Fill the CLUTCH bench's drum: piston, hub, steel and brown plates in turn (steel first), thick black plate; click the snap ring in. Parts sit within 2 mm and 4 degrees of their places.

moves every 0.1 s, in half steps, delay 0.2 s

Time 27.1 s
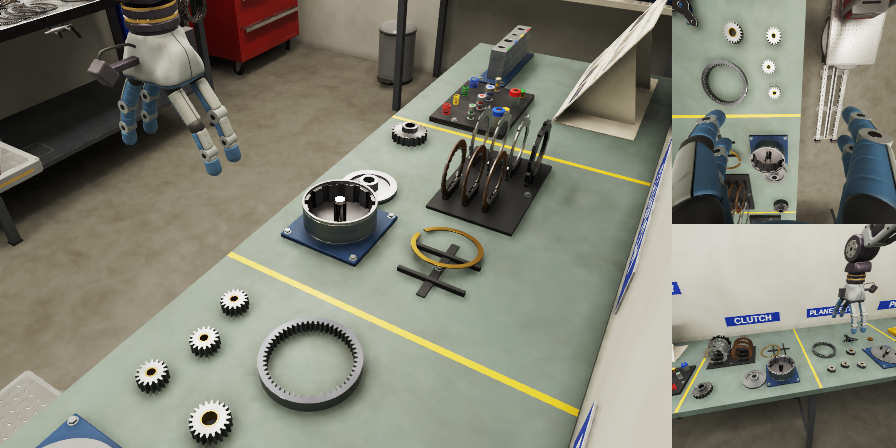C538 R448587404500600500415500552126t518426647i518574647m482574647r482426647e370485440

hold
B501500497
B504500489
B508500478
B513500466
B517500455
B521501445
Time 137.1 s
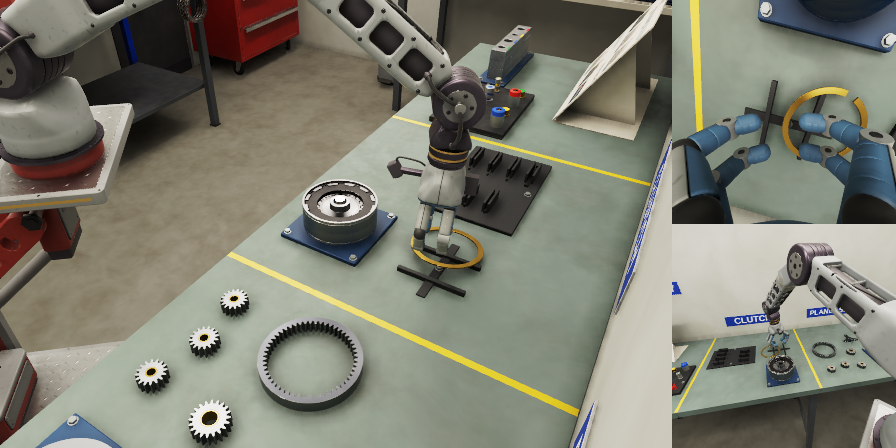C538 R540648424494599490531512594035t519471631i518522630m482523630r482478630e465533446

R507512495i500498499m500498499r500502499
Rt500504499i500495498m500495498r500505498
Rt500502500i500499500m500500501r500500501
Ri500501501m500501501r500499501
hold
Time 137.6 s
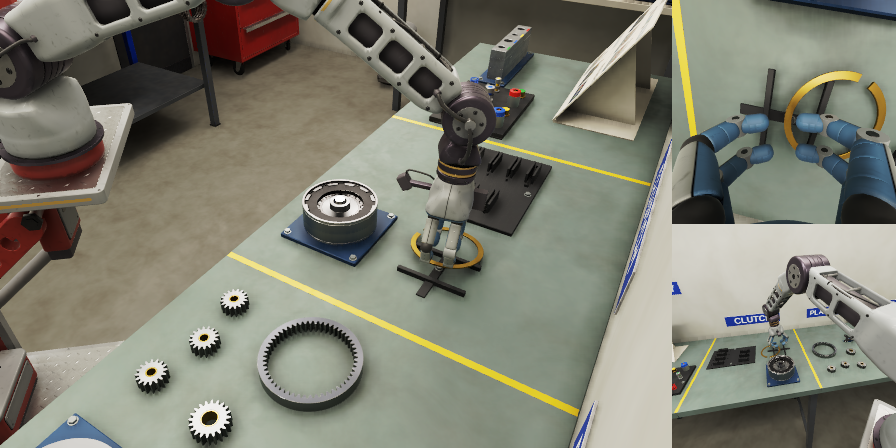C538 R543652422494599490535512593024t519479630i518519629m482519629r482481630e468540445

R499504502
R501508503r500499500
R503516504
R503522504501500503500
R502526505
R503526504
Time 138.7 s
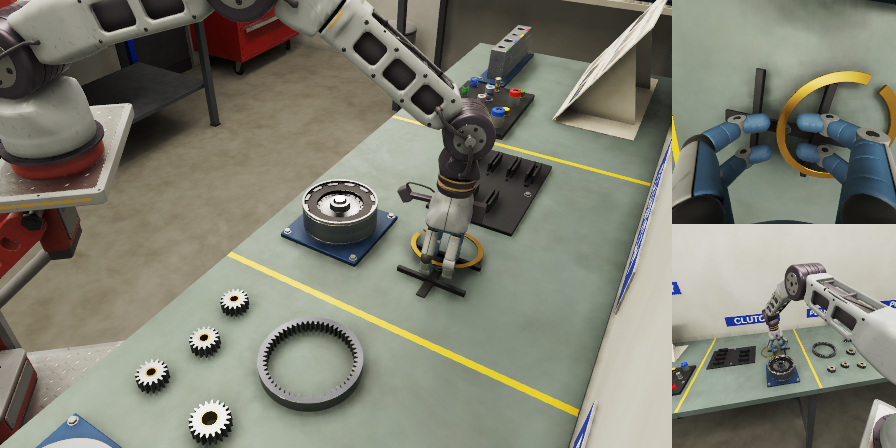C538 R543660423493599490535512593025t519479631i518521631m482521631r482479631e470545445

hold
Rt500502500i500498500m500498500r500502500
Rt500505500i500495500m500495500r500505500
Rm500495500r500505500
Rt500504500i500495500m500495500r500505500
Rt500503500i500495500m500495500r500505500
Ri500495500m500495500r500505500
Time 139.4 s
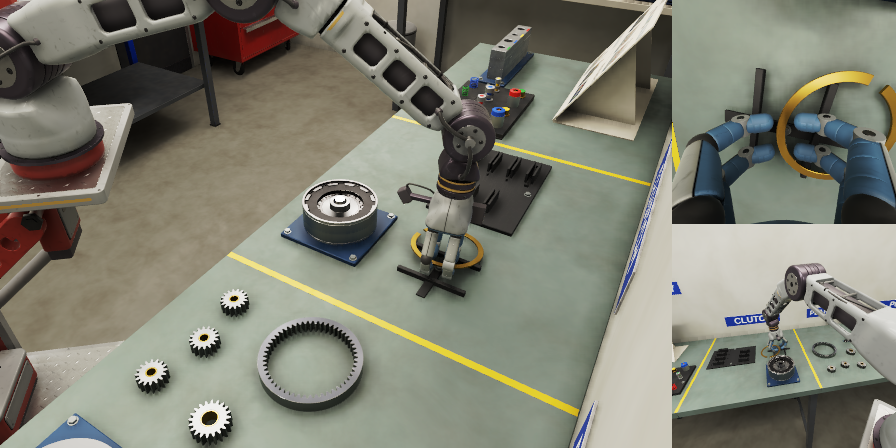C538 R543660423493599490535512593018t519483631i518517631m482517631r482482631e470545445

Rt500503500i500495500m500495500r500505500
Rt500503500i500495500m500495500r500505500
Rt500504500i500495500m500495500r500501500
Rt500504500i500500499m500500499r500500499
Rt500500499i500497498m500497498r500503498
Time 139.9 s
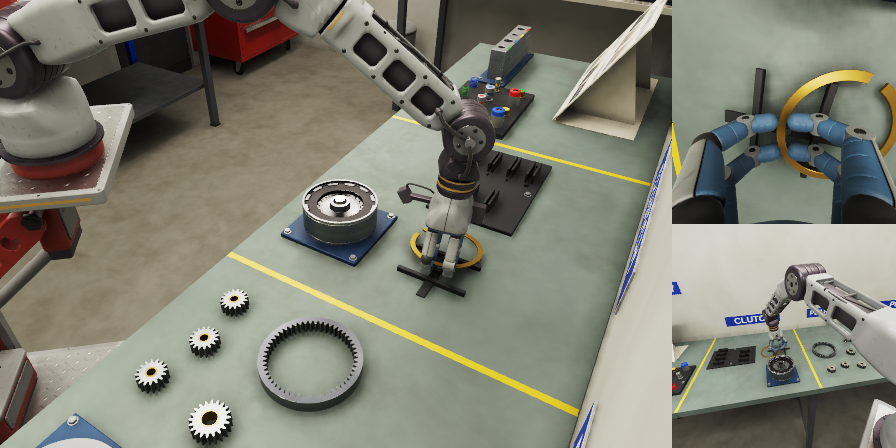C538 R543660423493599490535512593008t519487631i518511631m482511631r482488631e470545445

Rt500502497i500494495m500494496r500507496
Ri500492496r500507497
R500494500i500493496
R500486500i500494497
R497468501
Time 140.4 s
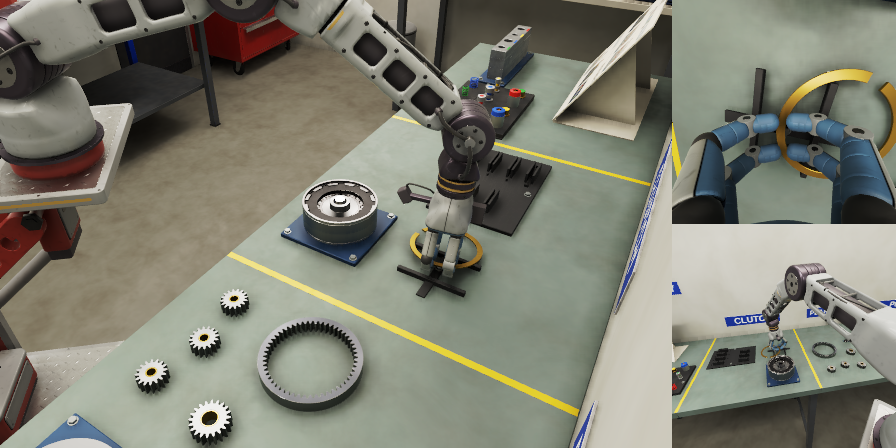C538 R543660423493599490535512593006t519488630i518510631m482510631r482489631e470545445

R494450503501500498500
R483430507504500497500
R470420509504500497500
R451418515504500497500
R434428522504500497500
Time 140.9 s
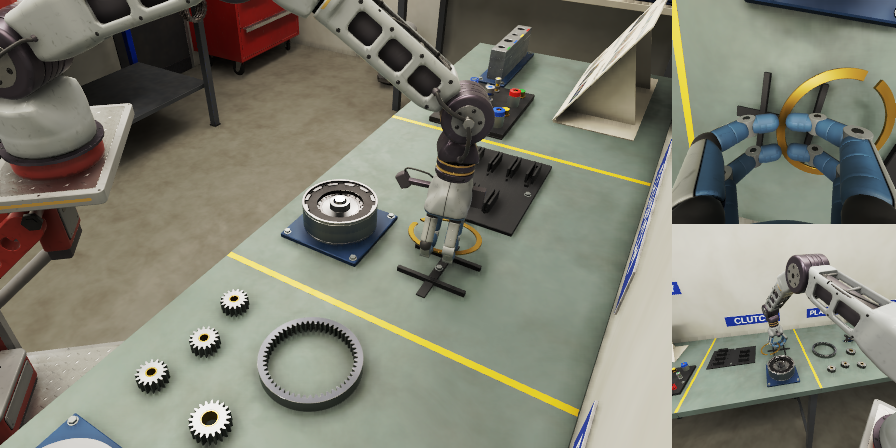C538 R542651424494599491535511593006t519488630i518510631m482511631r482489631e467537445

R419444525504500497500
R408462529504500497500
R400482531
R396494534503500499500
R396502534
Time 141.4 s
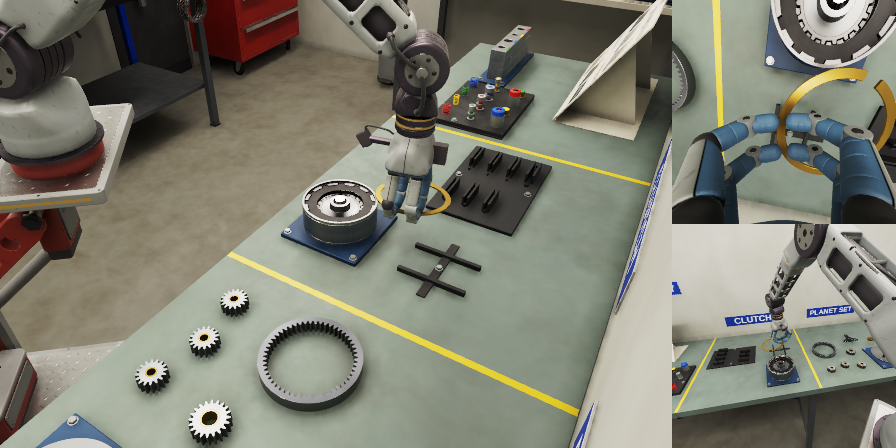C538 R525635429497600493535507593006t519488630i518510631m482511631r482489631e454513448

R402504532503500499500
R418514527
R435524520
R459534513
R477534506
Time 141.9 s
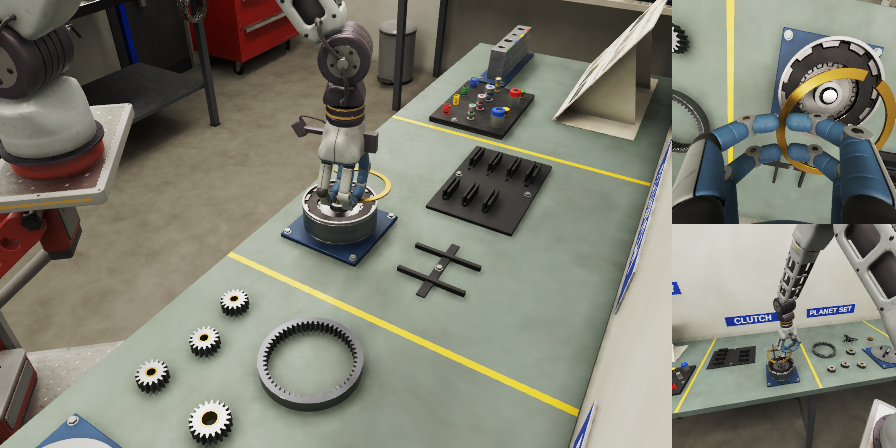C538 R500635437498600495535506593006t519488630i518510631m482511631r482489631e442500452

R492528503
R497516501
R500508500
hold
hold
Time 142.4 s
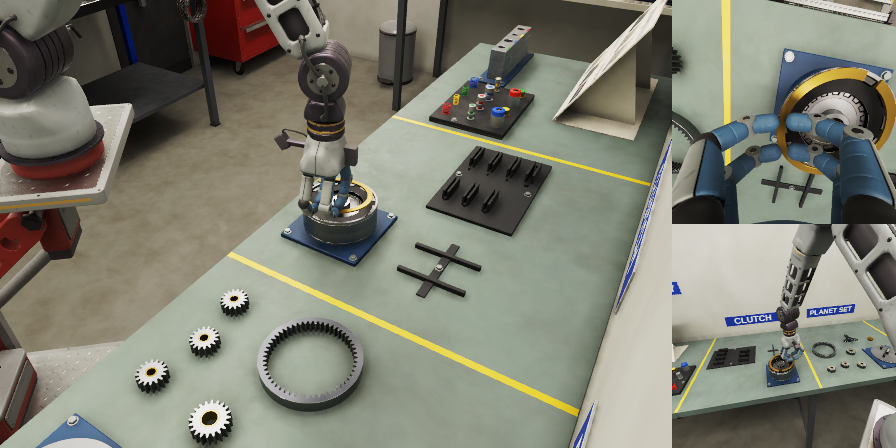C538 R494642439498600495535506593006t519488630i518510631m482511631r482489631e443501452

hold
R502502501
R502506501
R504512502t500502500m500493496
R504514502
R505512503
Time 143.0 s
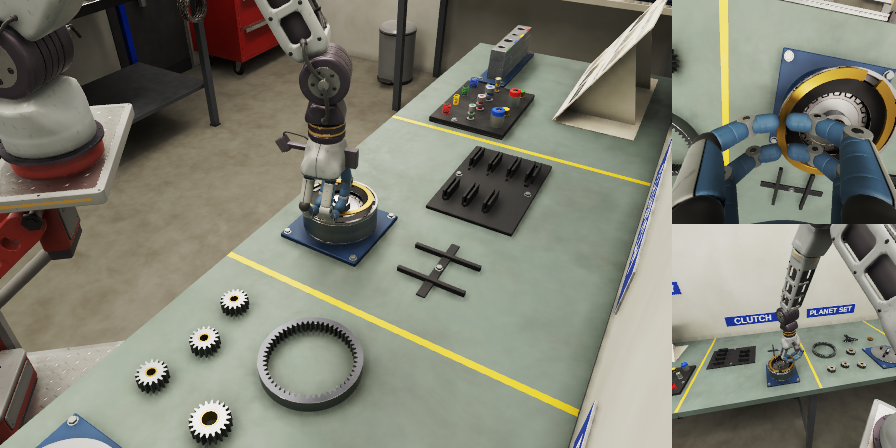C538 R494643439498600495535506593006t519488630i518510631m482511631r482489631e444502452

R504508502
R503506504
R501506503
R501506503
hold
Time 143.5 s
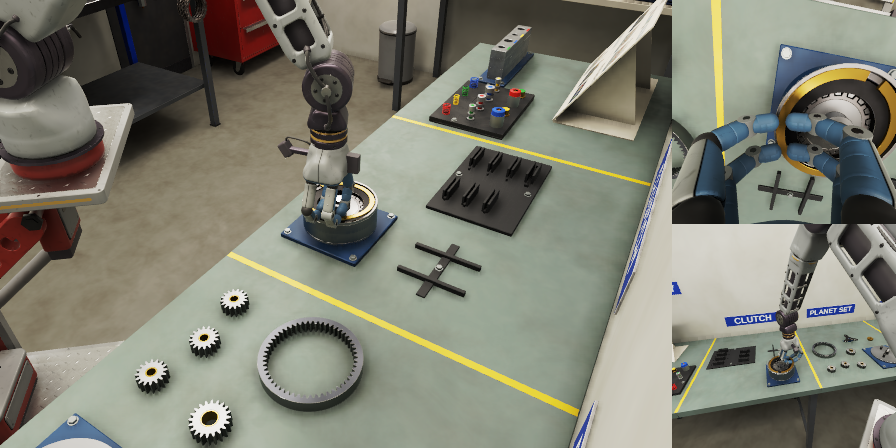C538 R495646440498600495535506593006t519488630i518510631m482510631r482489631e446504452

R500502500
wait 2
Ri500496497m500495497r500505497
Rt500501500i500498499m500498499r500502499
Rt500499500i500501500m500501500r500499500
hold
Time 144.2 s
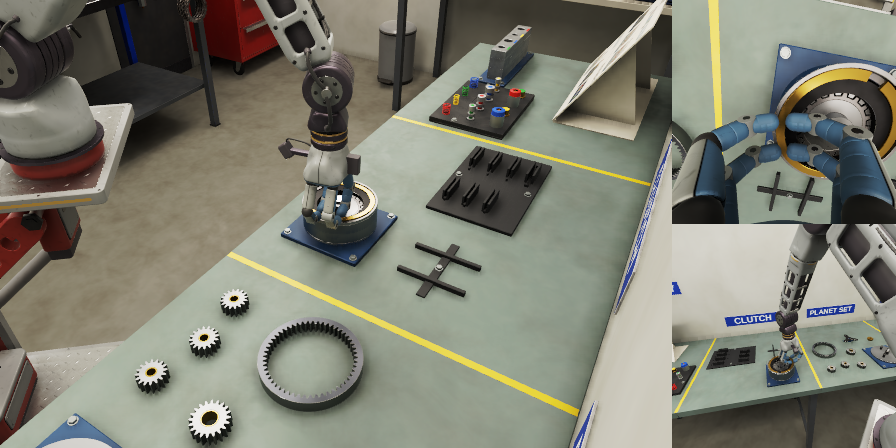C538 R495647440498600495535505593006t519488630i518510631m482510631r482489631e446504452

Rt500498500i500501500m500501500r500499500
Rt500498500i500502500m500502500r500498500
Rt500496500i500504500m500504500r500496500
Rt500496500i500507500m500506500r500493500
Rt500496500i500505500
Rm500503500r500497500
Rt499500500
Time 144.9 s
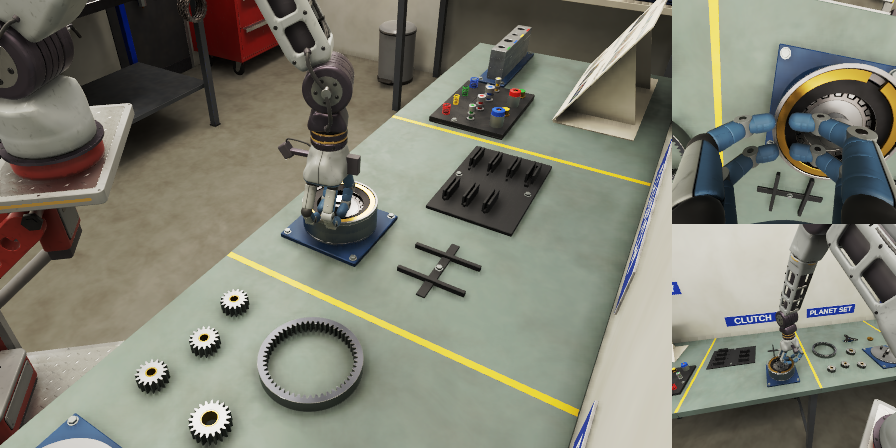C538 R495647440498600495535505593014t519484630i518514631m482514631r482485630e446504452

Rt500501500r500501500
hold
Ri500500499
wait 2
R500496500t500497500i500504500m500504500r500497500
R500490500t500493500i500507500m500507500r500493500
R500482500t500490501i500510500m500510500r500490500
R499476502t500489500i500511500m500511500r500488500
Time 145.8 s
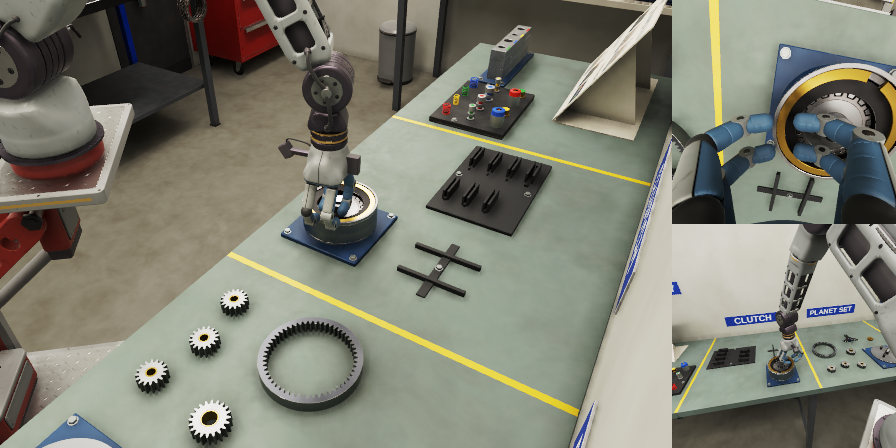C538 R495646440498600495535505593021t519481630i518518630m482519631r482482631e446504452

R502472505503500499500t500489504i500512504m500512504r500488504
R503474511t500489508i500512508m500512508r500488508
R506484519t500489512i500512512m500512512r500488512
R508490527503500499500t500490512i500512512m500511512r500489512
R511492531t500490508i500511508m500511508r500489508
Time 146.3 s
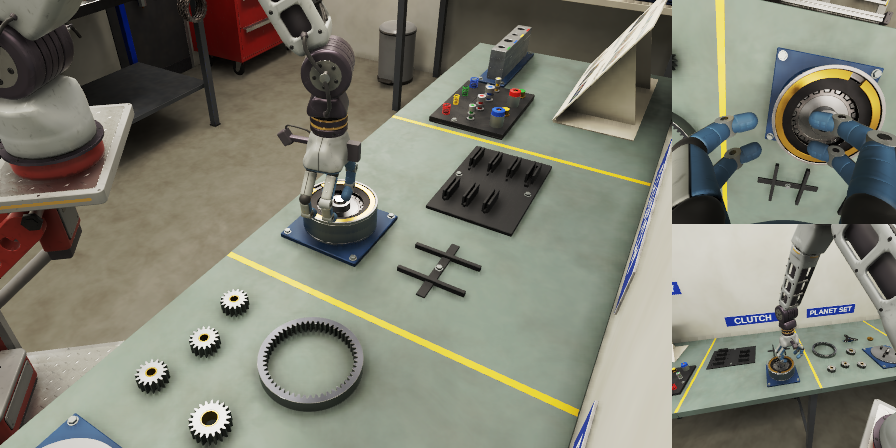C538 R496640442498600496535504593055t519464637i518536636m482536637r482464636e443500453

R511492531504500497500t500490504i500510504m500510504r500490504
R512494533t500491500i500509501m500509501r500491501
R510494532503500499500
R509498530503500499500t500496500i500504500
R506502523m500502500
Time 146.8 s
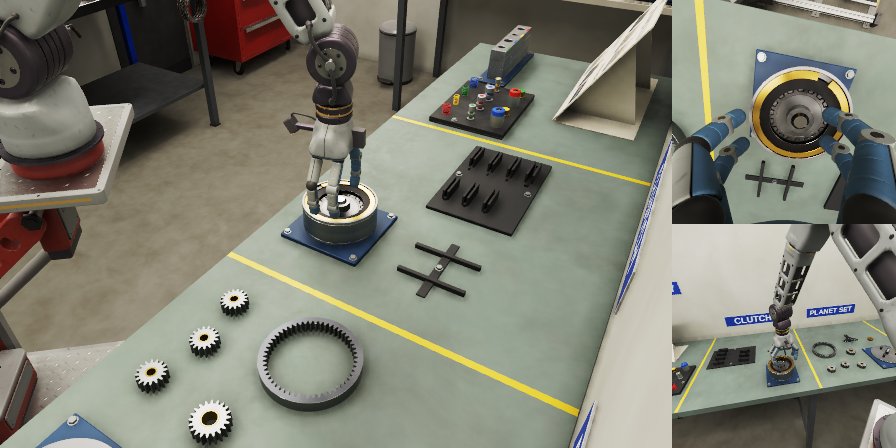C538 R498638450500600498535502594087t519449647i518552646m482552647r482448646e443500456

R505508516503500499500
R503512506
R502516501
R500516500
R500514500
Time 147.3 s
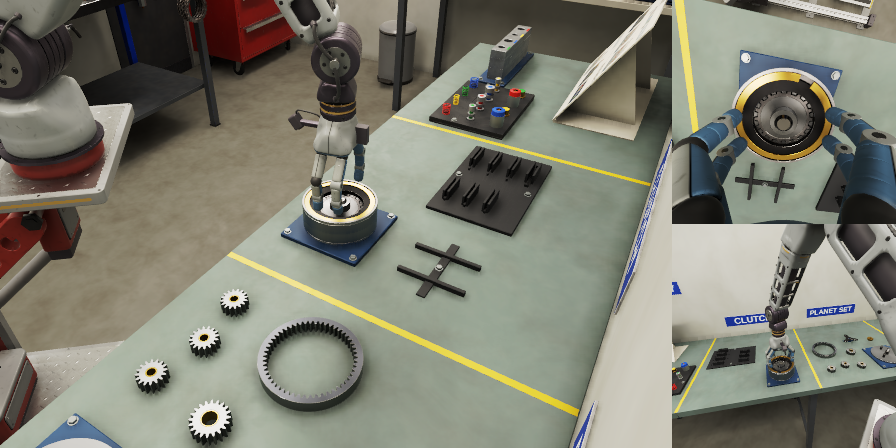C538 R500640454500600500535500594093t519446647i518554646m482554647r482446646e444501459

R500512500
R500510500
R500506500
hold
hold
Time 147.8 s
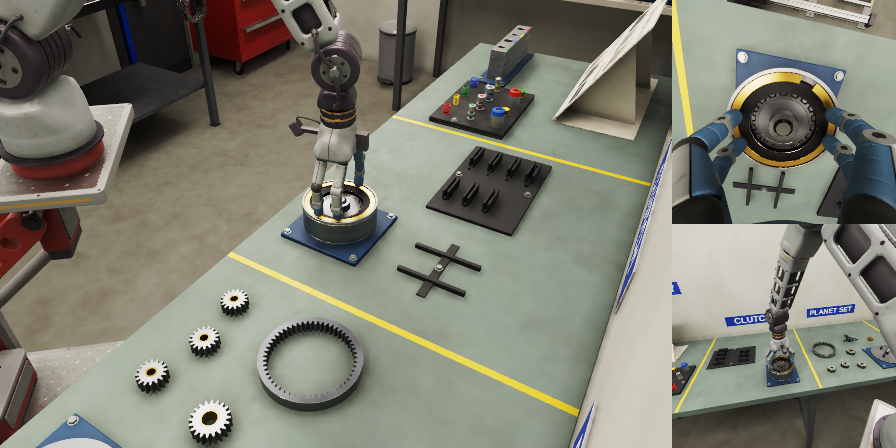C538 R500643454500600500535500594093t519446647i518554646m482554647r482446646e446502459

R500506500
R500512500r500499501
R500518500
R498524499i500500501
R498530499
R498532499t499500500
R498534499
R498536499
R498538499
hold
Rr500499502
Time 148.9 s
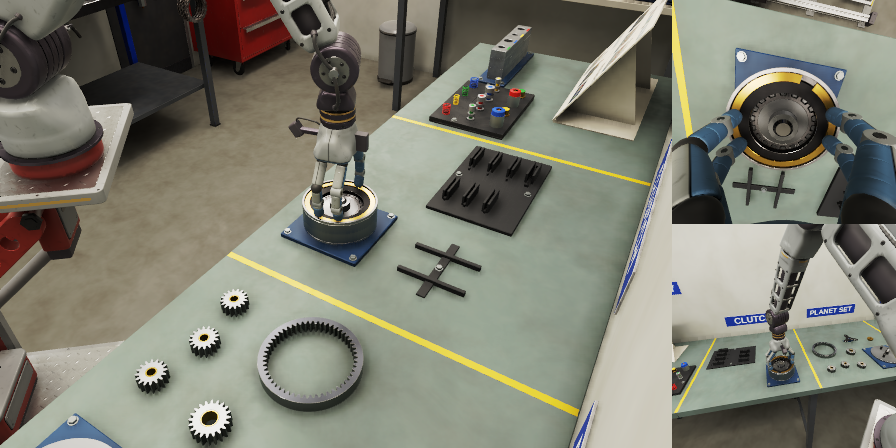C538 R500643454501600500535500594093t519445647i518555646m482555646r482446646e446503459

Ri500500502
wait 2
R498528499t499497500i500503502m500503501r500495502
R498514499t499492500i500507502m500508501r500491502
R498488499t500491500i500511501m500512500r500487501
R497460501i500513500m500508500r500485500
R491430504i500511498m500508498r500491498
R485416510t501499500i500502499m500501500r500500499
R478414516i500498499m500499500r500504499
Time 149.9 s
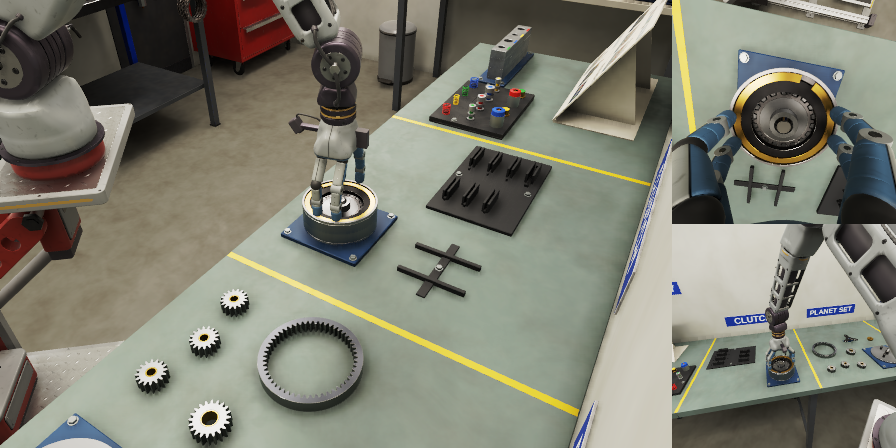C538 R500640454500600500535500594109t518437647i518563648m482563647r482435648e444501459

R476418517t500501500i500497500m500498500
R479434514
R485456510i500499500
R493480505
hold
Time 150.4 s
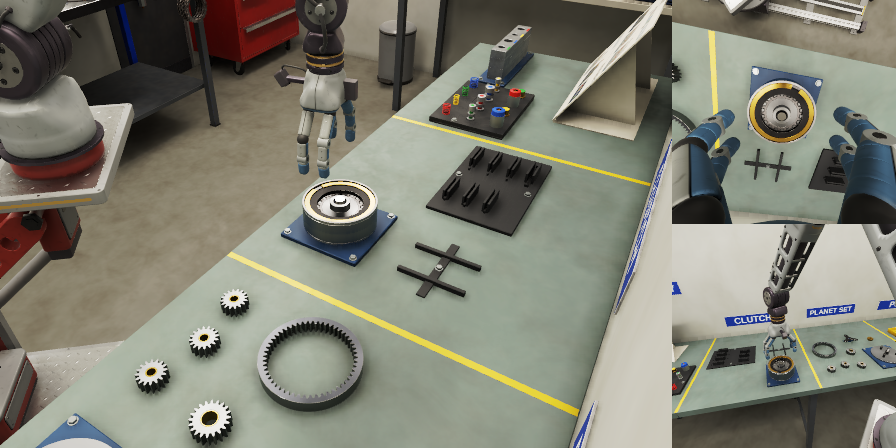C538 R495620457501600500535500594111t518437647i518564647m482563647r482437647e429489461

hold
hold
hold
hold
hold
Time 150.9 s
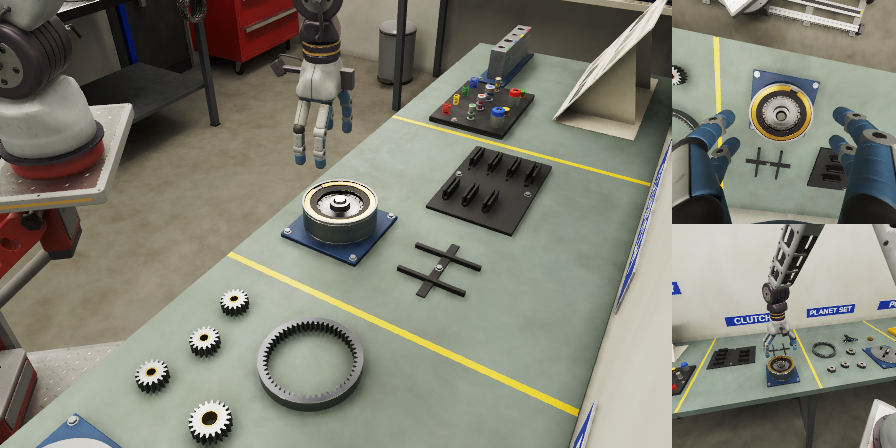C538 R494617458500600500535500594110t518437647i518563647m482563647r482437647e427487462

hold
hold
hold
hold
hold
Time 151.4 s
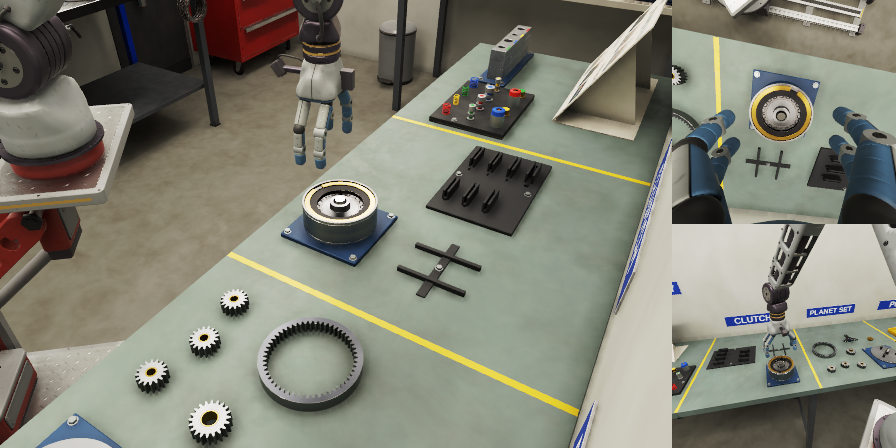C538 R494617458500600500535500594110t518437647i518563647m482563647r482437647e427487462

done
